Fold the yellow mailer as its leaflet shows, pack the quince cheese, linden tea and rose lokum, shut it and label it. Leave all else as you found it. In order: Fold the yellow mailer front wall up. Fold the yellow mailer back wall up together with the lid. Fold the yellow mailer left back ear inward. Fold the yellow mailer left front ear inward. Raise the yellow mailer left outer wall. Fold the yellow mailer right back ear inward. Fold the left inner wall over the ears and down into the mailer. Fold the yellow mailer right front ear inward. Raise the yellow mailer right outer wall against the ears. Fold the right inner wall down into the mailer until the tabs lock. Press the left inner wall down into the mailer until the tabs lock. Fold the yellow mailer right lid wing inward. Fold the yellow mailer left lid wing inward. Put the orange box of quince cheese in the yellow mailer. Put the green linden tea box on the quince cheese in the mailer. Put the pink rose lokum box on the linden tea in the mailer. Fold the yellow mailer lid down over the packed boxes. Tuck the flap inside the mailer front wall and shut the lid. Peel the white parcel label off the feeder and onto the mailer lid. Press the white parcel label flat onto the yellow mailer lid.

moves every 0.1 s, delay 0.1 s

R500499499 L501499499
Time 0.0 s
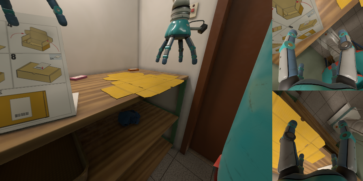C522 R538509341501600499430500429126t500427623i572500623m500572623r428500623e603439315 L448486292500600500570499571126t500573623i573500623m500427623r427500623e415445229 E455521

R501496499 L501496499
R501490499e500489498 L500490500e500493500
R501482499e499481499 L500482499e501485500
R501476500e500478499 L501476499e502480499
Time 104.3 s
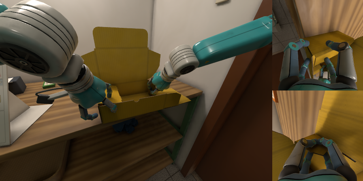C529 R521556350472577558472552419003t500493621i505500622m500510623r493500622e601486306 L472548309504586551410481539064t500537623i538500623m500460623r464500623e400490266 E484528

L501507505489499503500m500505500r502500500
L501507504488499503500
L500506504488499503500m500505500r501500500
L499506504488499504500
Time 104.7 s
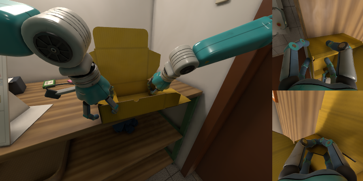C529 R521556350472577558472552419003t500493621i505500622m500510623r493500622e601486306 L472551309500594535410485541063t500537623i538500623m500461623r463500623e405488269 E484528

L499507504488499504500
L499507504488499503500
L499506504488499502500m500505500
L499506504488499501500r501500501
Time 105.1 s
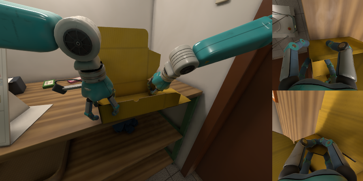C529 R521556350472577558472552419003t500493621i505500622m500510623r493500622e601486306 L472553310497598521411488543063t500537623i538500623m500461623r463500623e409488270 E484528

L499506503488499501500
L499506503487499501500
L499506503488499501500
hold
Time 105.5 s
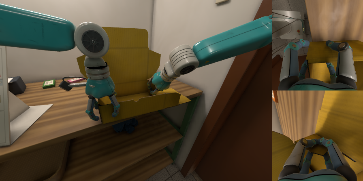C529 R521556350472577558472552419003t500493621i505500622m500510623r493500622e601486306 L472555310496600502410495544062t500537623i538500623m500462623r462500624e413489272 E484528

L499502502
L499501502499500500500r503500499
hold
hold
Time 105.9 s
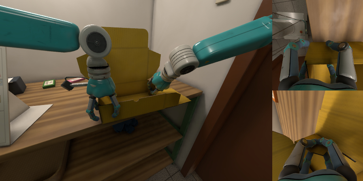C529 R521556350472577558472552419003t500493621i505500622m500510623r493500622e601486306 L472556310496600499411497545062t500537623i538500623m500462623r462500624e415490272 E484528

L499501499t500495500i495500500m500503500r502500500
L499501497m500501500r501500500
L498502496t500495500i495500500r501500500
L499501497t500494500i494500500
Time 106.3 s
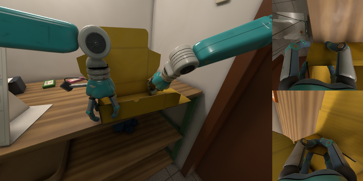C529 R521556350472577558472551419003t500493621i505500622m500510623r493500622e601486306 L472557309495600499410496544057t500533623i534500623m500463624r461500624e415490272 E484528

L499501497500500499500t500495500i495500500r501500500
L499501497t500494500i494500500
L499501497t500494500i494500500r501500500
L499501497t500495500i494500500r501500500
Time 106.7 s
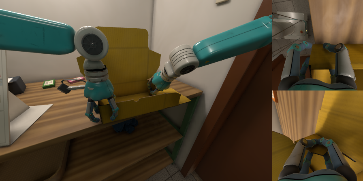C529 R521556350472577558472551419003t500493621i505500622m500510623r493500622e602486306 L471557307496600499410497544050t500527623i528500623m500463624r458500624e413490271 E484528

L498502498t500495500i494500500r501500500
L498502498500499499500t500495500i494500500r501500500
L499501497t500495500i494500500
L499501497t500495500i494500500r500500499
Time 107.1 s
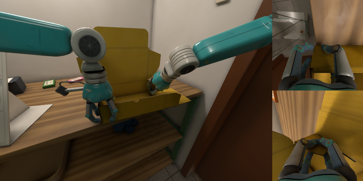C529 R521556350472577558472551419003t500493621i505500622m500510623r493500622e602486306 L471558306497600499410498544043t500520623i521500624m500463624r456500624e411491270 E484528

L499501497t500495500i494500500
L498501497500500500500t500494500i494500500r500500499
L498501498500500499500t500494500i494500500
L499501498t500494499i494500499r501500500
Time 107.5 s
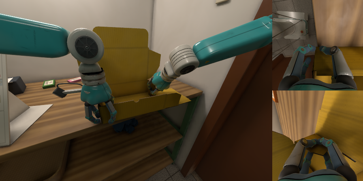C529 R521556350472577558472551419003t500493621i505500622m500510623r493500622e602486306 L470558305498600500410498544038t500515624i515500624m500463624r453500623e410491270 E484528

Lt500494499i494500499r501500500
Lt500499500i494500500
Li495500500r501500501
Lt500495497i494500496m500508498r508500500
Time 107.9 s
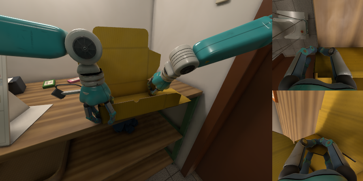C529 R521556350472577558472551419003t500493621i505500622m500510623r493500622e602486306 L470559304498600500410499544035t500511624i510500624m500463624r451500623e410492270 E484528

L500500501t500486491i482500487m500521493r523500497
Lt500478486i473500478m500532487r537500491
Lt500481487
L501499501500500500500t500482487i474500478m500517492r535500489
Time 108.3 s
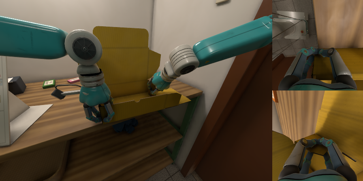C529 R521556350472577558472551419003t500493621i505500622m500510623r493500622e602486306 L470559304498600500410499544010t500506620i506500621m500482618r458500623e410492270 E484528

Li474500479r531500490
Lr529500490
hold
hold
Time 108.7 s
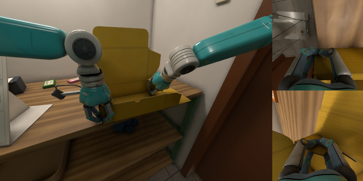C529 R521556350472577558472551419003t500493621i505500622m500510623r493500622e602486306 L470559304498600500411499545009t500506620i505500621m500483618r463500623e409492270 E484528

L501498502
hold
L502497502m501514493
Lm501514493
L502497502m501514493r527499491
Lm501514493r527499491
L502497503m501514493r527499491
L503497503m501514493r526499491
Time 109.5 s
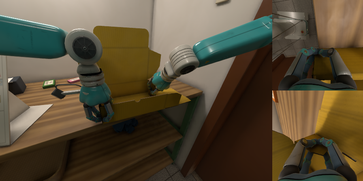C529 R522556350472577558472551419003t500493621i505500622m500510623r493500622e602486306 L470559304498600499411499545009t500506620i506500621m500483618r463500623e410492270 E484528

Lm501514493r526499491
L503497503m502514493r526498491
Lm502514493r526498491
Lm502514493r526498491
Lm502514493r526498491
Lm502514493r526498491
Lm502514493r526498491
L502497503501496499500m502514493r526498491
L502497502501493498500m502514493r526497491
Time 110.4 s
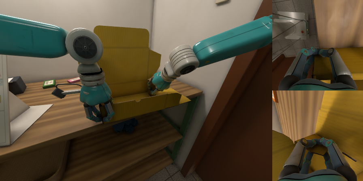C529 R522556350472577558472551419003t500493621i506500622m500510623r493500622e602486306 L470558304498600499410499544009t500506620i506500621m500483618r464500623e410492270 E484528

L502498502501491498500m503514493r526497491
L502498502501491498500t500483488m503514493r525497491
L502497502501491497500m503514492r525497490
L501497502501490497500m503514492r525497490
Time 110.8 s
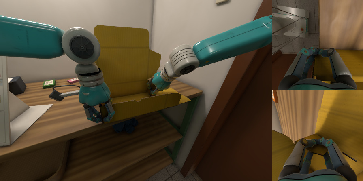C529 R522556350472577558472551419004t500493621i506500622m500510623r493500622e602486306 L471558303502600500406501535009t500505620i505500621m500483618r464500623e408493269 E484528

L501498503502490497500m503514492r525496490
L500498503502490497500m504514493r525496491
L500497503501490497500m504513493r525496491
L500497503501490498500i475500479m504513493r525496490
